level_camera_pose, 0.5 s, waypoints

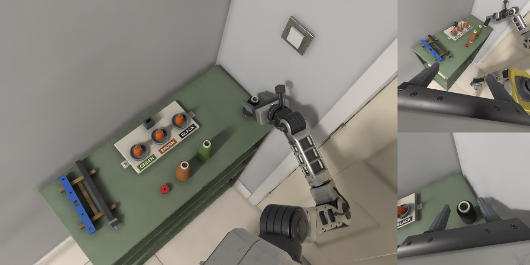R 300 1084 614, -37 61 70, 89 0 46, 66. L -152 902 -19, 29 62 73, 94 -4 -34, 110. Camera 1179, 9 91 41, 100 -10 0
R575771404463561570589500546066 L462725245529562573594496466110

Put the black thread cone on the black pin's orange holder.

R575777404463561570589500546066
